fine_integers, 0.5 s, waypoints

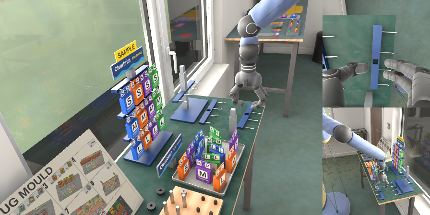R 679 -519 54, -2 1 -100, -100 -10 2, 36, tips 0 -30 159, 15 29 160, -15 29 160. Base. Camera 324 494 692, 57 -65 -50, -80 -59 -13
67939,-51921,5374,23178,-21060,-372,3607,0,-2990,15858,1517,2871,16017,-1517,2863,16039,0,0,0

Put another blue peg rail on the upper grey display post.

67892,-51821,296,23178,-21059,-381,3643,0,-2804,15860,1517,2678,16012,-1517,2620,16034,6,3,5
